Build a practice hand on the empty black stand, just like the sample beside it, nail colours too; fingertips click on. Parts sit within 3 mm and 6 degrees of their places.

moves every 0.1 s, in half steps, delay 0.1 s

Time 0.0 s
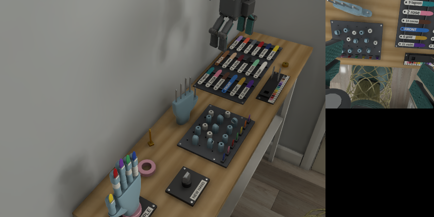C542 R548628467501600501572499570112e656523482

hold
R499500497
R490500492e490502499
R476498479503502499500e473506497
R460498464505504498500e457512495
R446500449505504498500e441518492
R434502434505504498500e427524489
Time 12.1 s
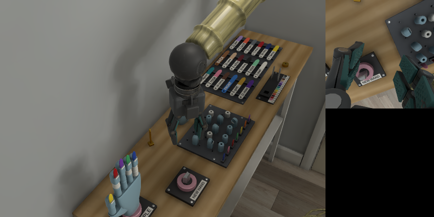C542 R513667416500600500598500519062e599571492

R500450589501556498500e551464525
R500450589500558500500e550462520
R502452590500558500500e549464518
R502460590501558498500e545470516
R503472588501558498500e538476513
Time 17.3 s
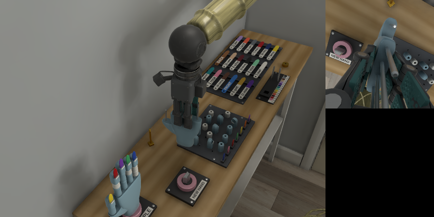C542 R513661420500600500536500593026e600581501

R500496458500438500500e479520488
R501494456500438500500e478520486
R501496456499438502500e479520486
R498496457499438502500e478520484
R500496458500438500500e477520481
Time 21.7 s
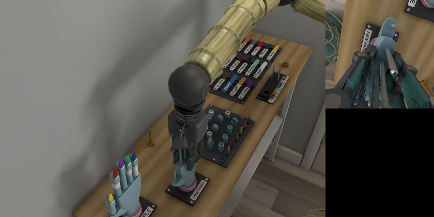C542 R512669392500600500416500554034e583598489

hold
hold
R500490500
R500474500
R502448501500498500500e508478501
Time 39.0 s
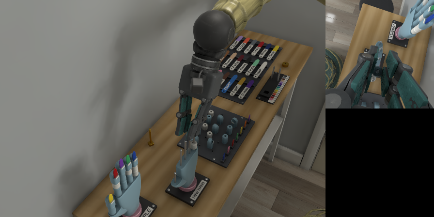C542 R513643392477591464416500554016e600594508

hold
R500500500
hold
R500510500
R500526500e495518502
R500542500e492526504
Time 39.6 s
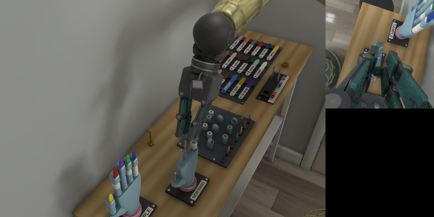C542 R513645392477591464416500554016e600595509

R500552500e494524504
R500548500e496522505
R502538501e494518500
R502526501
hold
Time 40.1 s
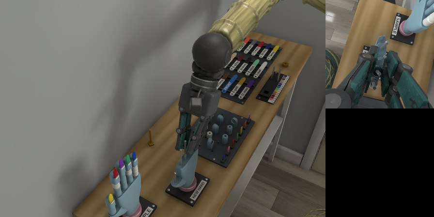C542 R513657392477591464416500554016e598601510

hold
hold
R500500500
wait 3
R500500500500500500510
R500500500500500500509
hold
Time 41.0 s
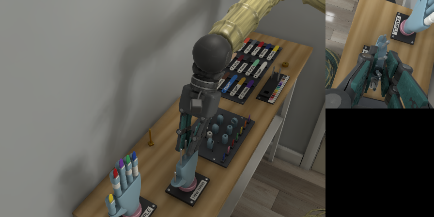C542 R513657393477591464416500554018e598601510

hold
R501494498
R499482497
R500462500
R503436503500502500500e510470497
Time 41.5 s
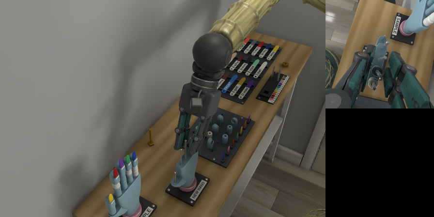C542 R513656392477590464416500554025e598600510

R513434517500514500500e524462509
R535474544501536498500e551454529
R550514567500552500500e570450542
R555540573500556500500e572458543
R552552568501554498500e562466535
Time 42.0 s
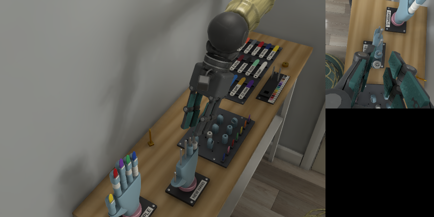C542 R520647401469591471431500572025e609589515

R549564560501550498500e548478526
R545570559501546498500e539486522
R545572559501546498500e531494520
R546572557501546498500e526500518
R544572554501544498500e520506516
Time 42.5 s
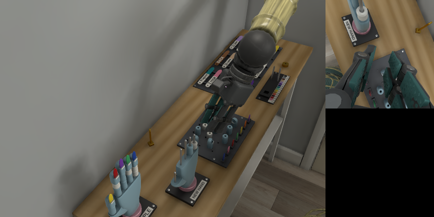C542 R532664419459590488471500596025e622584523

R539564550501540498500e515512516
R531550539501532498500
R518532526500522500500
R509514512
hold
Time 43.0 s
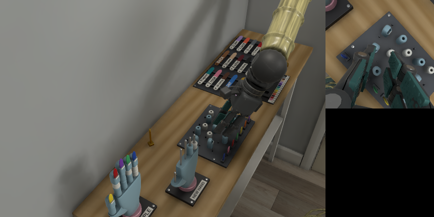C542 R542679430457591501504501600025e626587527

hold
hold
hold
R502518501
R502534501
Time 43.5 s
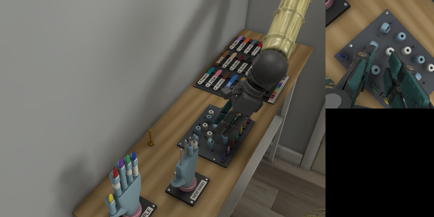C542 R542680431458591501504501600025e626587527

R502540501e488526504
R500534500e487524502
R501520498e493514502
Re496504499
hold
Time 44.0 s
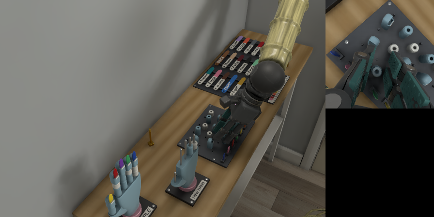C542 R542688431457590501504501600025e623592527

hold
R500500500501500498475
R500500500
hold
hold
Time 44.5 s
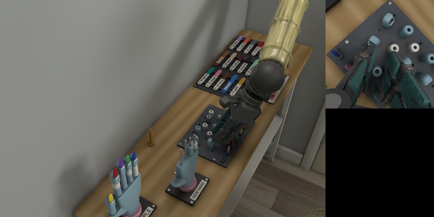C542 R542688431458591502504500600017e623592527

R500498500
R500486500
R499468497500498500500
R488444485500490500500e509472493
R477426470500480500500e506468489
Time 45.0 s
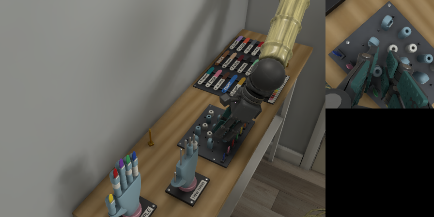C542 R542685431458591501504500600017e624589527

R465420456500468500500e494470481
R456422444499460502500e485476478
R454424439499458502500e476486477
R452422438499458502500e474494478
R452422438499458502500e468500476
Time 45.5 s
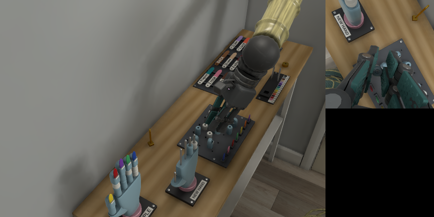C542 R533664419460591489474500597017e621582521

R453422441499456502500e464506476
R452424438499456502500e456512474
R450430438499456502500e448518467
R446442432499452502500e438530461
R445456429500450500500e431536454
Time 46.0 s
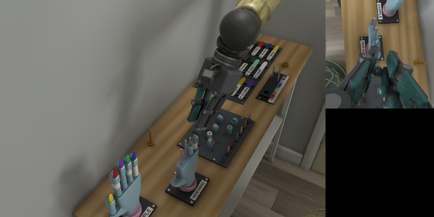C542 R520643401467591474438500578017e610584513

R454480439500458500500e437538456
R469500457499470502500
R484504479497484501500
hold
hold
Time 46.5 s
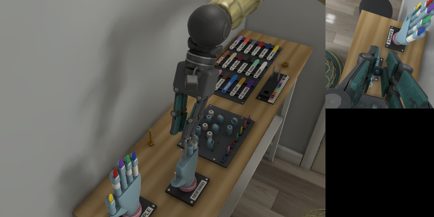C542 R510638388478591464416500554017e597592504

R502502501
hold
hold
R500502500
R503506499
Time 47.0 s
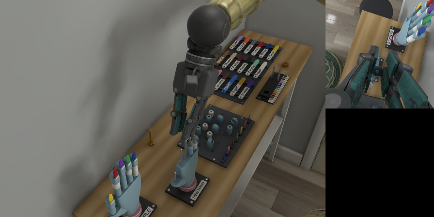C542 R510638388478591464416501554017e597592504

R503510499
R502512501
R500512500
hold
hold
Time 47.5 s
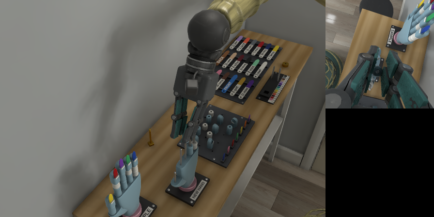C542 R510641388478591464416501554017e597593504

hold
R500522500
R500544500e494522504
R500556500e494528506
R501558503e494528506
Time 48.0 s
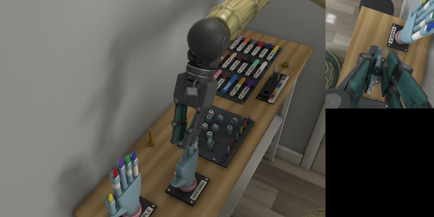C542 R510647388478591464416501554017e596595505

R502552501e494524504
R500542500e495520502
R500522500
hold
R502502501502500501500
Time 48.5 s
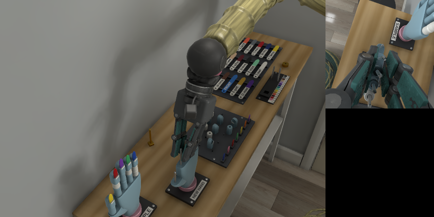C542 R510657388478591464416501554017e595600506

hold
R500502500500500500510
R500502500500500500508
hold
hold
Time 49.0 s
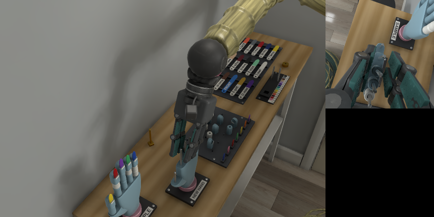C542 R510658388477591464416500554025e595600506

R500496500
R500484500
R500466500
R500438500e506476496
R504422506501500498500e510470497
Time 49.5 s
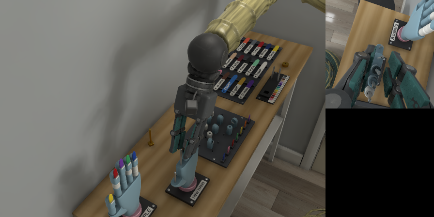C542 R510653388477591464416500554025e595598506

R525450532508500494500e524468511
R545488559513500492500e539474529
R557520573516500491500e544484537
R559536578517500489500e545490540
R556550575517500487500e540498538
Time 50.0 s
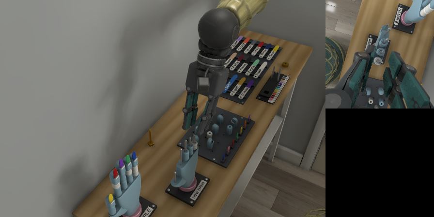C542 R520646401482595474416499554025e603591510

R554560570517500487500e535502534
R550568567515500488500e532508530
R550572567514500490500e533510531
R549570564514500490500e530510528
R548568562515500488500e525510524
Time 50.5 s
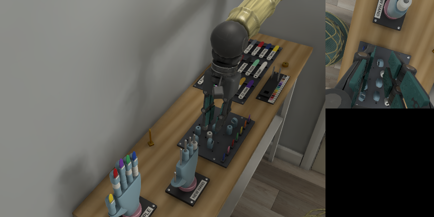C542 R534663420491599487416500554025e613592520

R546570561517500489500e522510521
R545566559514498490500e522512521
R538552550511500493500e521510518
R526536533508500494500e513506511
R514518515
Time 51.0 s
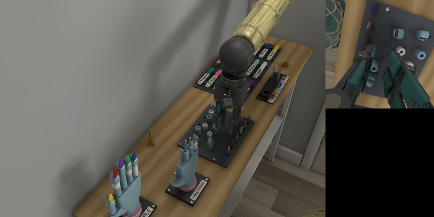C542 R545680436499600498416500554025e620596527

hold
R500500500
hold
hold
R503510499
R504522499
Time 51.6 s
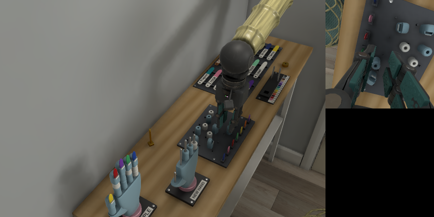C542 R546681437500600500416500554025e621596527

R503528499
R500528500e495516502
R500526500e492518499
R500522500e494514500
R500512500e497508501
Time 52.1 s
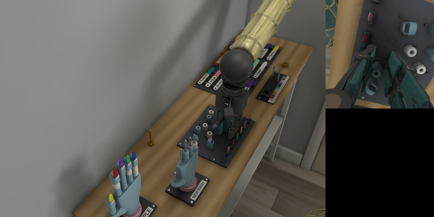C542 R547689437500600500416500554025e619599527

hold
hold
hold
R500500500500500500475
hold
hold
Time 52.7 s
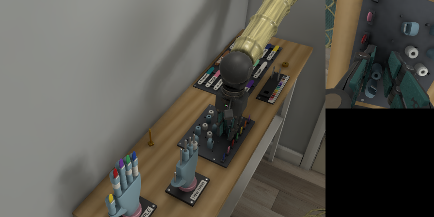C542 R547690437500600500416500554019e619600528

hold
R498492499
R498478499
R493456489e499478491
R483438475e488470481
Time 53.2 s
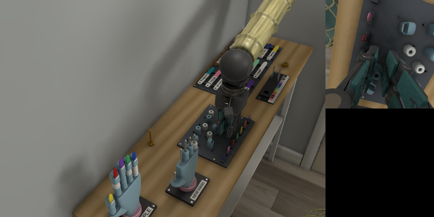C542 R546687437500600500416500554017e620599527

R468428459e474462467
R459426443e459462454
R455428437e453464447
R453426436e454464445
R453426436e456466444
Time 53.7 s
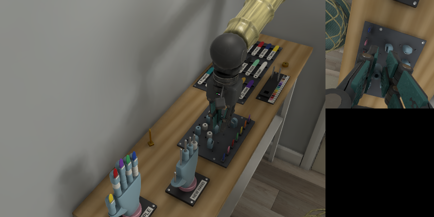C542 R537667423500600500416500554017e612590518

R455430437e457468442
R453430436e458470440
R451430434e459470436
R450438431e457474431
R447448428e454478426
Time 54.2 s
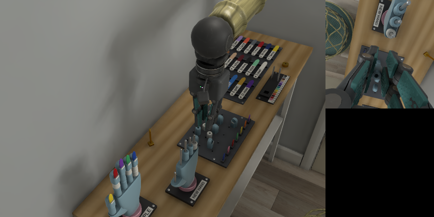C542 R524648406501600500416501554017e600581501

R443458422e450486420
R440468419e449492416
R440484419e448500413
R440502417e448510413
R450534431e455522431
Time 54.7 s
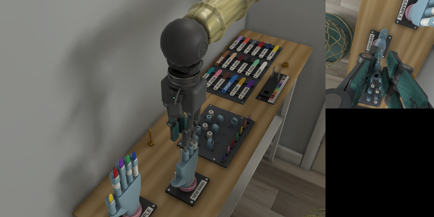C542 R508639384501600500416501554017e587577479

R469572457e465536462
R484584479e475540487
R494570494e485530499
R499544497e493518502
Re497508501
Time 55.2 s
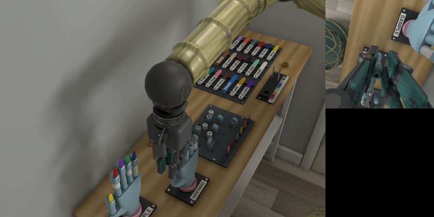C542 R502656375500600500416500554017e578585468

R502504501
R502500501
hold
R500502500
R500506500
R502510501
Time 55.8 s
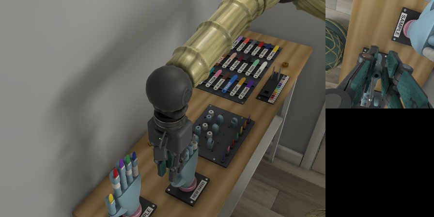C542 R502657375500600500416500554017e578586468

R502512501
R500512500
R501508498
R501504498
hold
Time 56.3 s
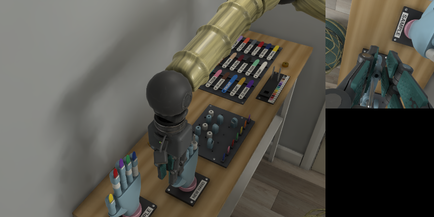C542 R502660375500600500416500554017e577587469

hold
R499520502e497510503
R501538503e492522504
R500542500e492522504
R500534500e493518502
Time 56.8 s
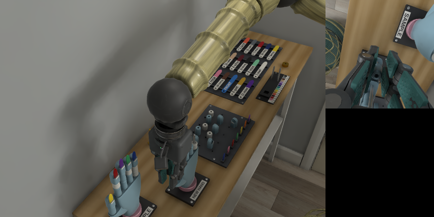C542 R502666375500600500416500554017e576590469

R500520500
hold
hold
hold
R502500501500500500510
R502500501500500500508
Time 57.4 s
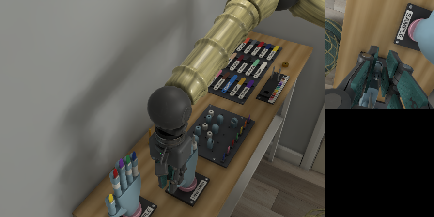C542 R502669375500600500416500554017e576592469

R500500500
hold
R500490500
R500476500
R501452503
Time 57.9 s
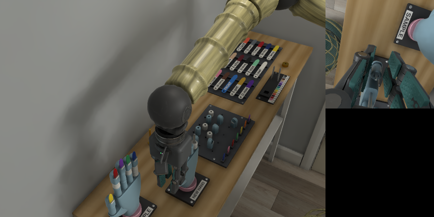C542 R502668376500600500416500554025e576592469

R502424505e516468504
R506406513497502501500e522462514
R510400525497506503500e529458525
R519420547494510504500e542464553
R531454575489514507500e554480585
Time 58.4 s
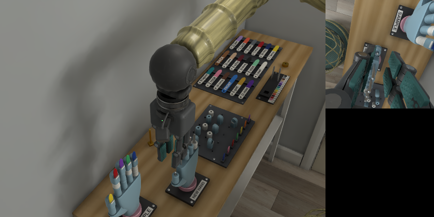C542 R504646380498600498417499556025e581582472

R538486596487518508500e567496611
R542504602486520510500e572506615
R542520598488520510500e574516609
R537536592490520509500e571524600
R536550589490518509500e570530591
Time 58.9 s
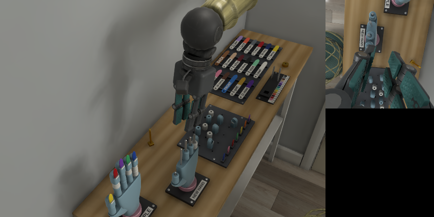C542 R514645405487598488428499570025e599581500

R534558584490516509500e570534584
R534562582490516509500e568538577
R532562582493516508500e569538574
R532564582492516510500e571540568
R532566582492516510500e575542565
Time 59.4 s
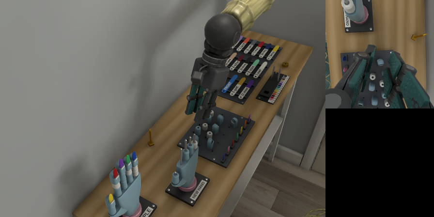C542 R523661428476595482440500580025e617590523

R532564582492516510500e575542559
R533562580494516511500e576544555
R530556570495514509500e570540546
R523542555495512507500e554530532
R514526533498508506500e534518518
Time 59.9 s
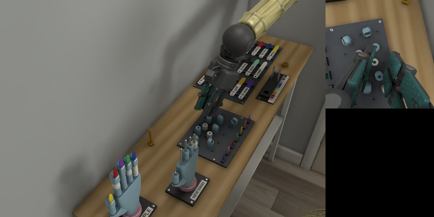C542 R531678449465591480452501588025e638602539

R504508512e513506507
hold
hold
hold
R500512500
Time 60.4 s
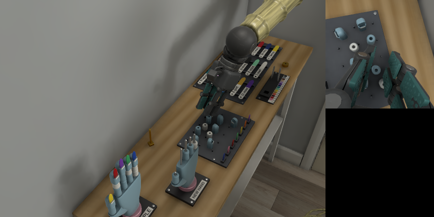C542 R532680451462591480454500589025e642604541

R499524502
R499530502
R500526500e497518503
R501524498e497518503
R498522499e494512500
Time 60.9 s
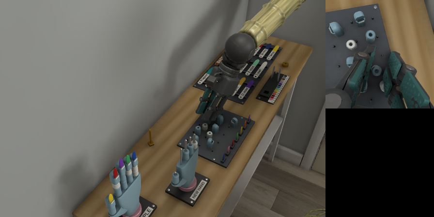C542 R532686452462591480454500589025e641607541

R498512499e497508501
Re498504499
hold
hold
R500500500500500500475
hold
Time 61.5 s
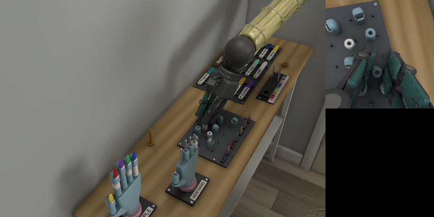C542 R532688452462591480454500589025e641609542

hold
hold
R501498498
R500486500
R499468497
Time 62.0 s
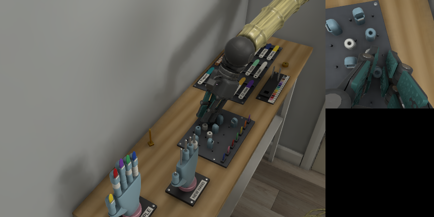C542 R532688452462591480454500589016e641609542

R495446485500496500500e496472492
R488430468500492500500e486468486
R478430448500488500500e464466475
R472436429500486500500e448470467
R469442421500484500500e441472462
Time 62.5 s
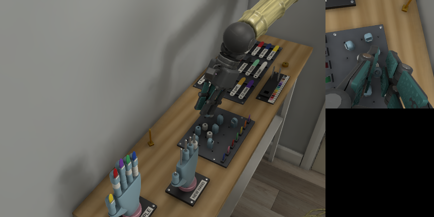C542 R529672443464591478448500585016e638601538

R469442419500482500500e441476462
R471440422500482500500e442478460
R471442422500482500500e445478459
R469442419499482502500e445482457
R469442419499482502500e445480453
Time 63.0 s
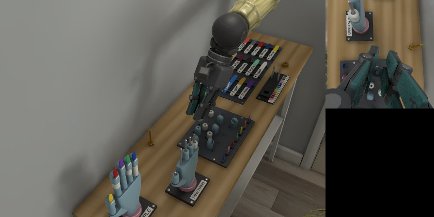C542 R521656422468591473435500576016e622594527

R471442422500482500500e445480451
R471442422500482500500e446482449
R469444419497482501500e445488446
R468450416497482501500e444488442
R468466412499482502500e440494436
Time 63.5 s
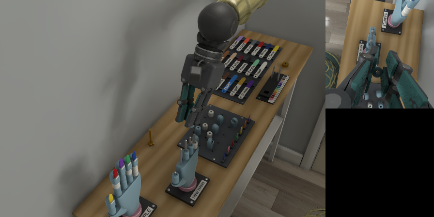C542 R513641400474591467423500563016e607589513

R468486412499482502500e441504439
R476508436500486500500e454514456
R487520466
R496516488499498502500
R501506498
